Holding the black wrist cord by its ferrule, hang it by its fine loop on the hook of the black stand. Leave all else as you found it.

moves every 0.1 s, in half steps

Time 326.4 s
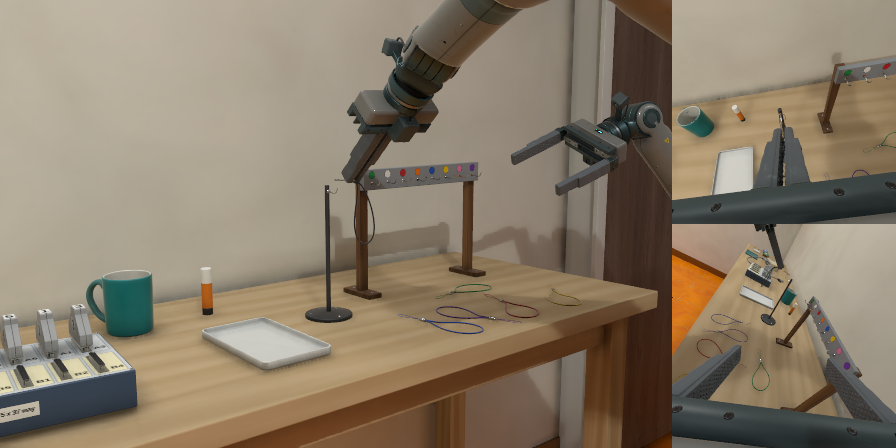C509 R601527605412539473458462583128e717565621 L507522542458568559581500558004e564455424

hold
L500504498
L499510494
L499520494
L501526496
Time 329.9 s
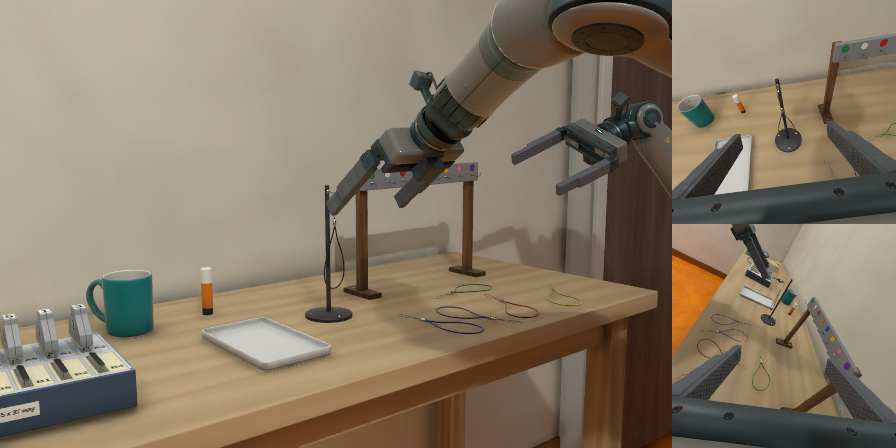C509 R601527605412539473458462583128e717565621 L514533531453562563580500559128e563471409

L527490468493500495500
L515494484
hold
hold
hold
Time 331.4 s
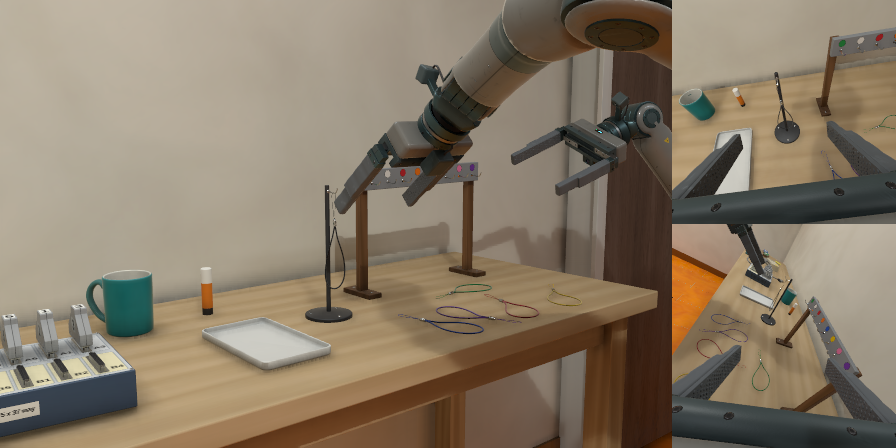C509 R601527605412539473458462583128e717565621 L517532529454564562581500559128e564470405

hold
hold
hold
hold
hold
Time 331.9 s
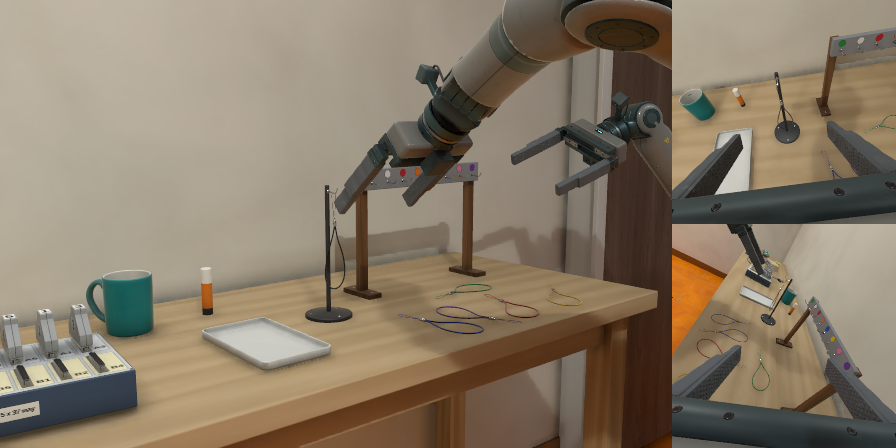C509 R601527605412539473458462583128e717565621 L517532529454564562581500559128e564470405

done
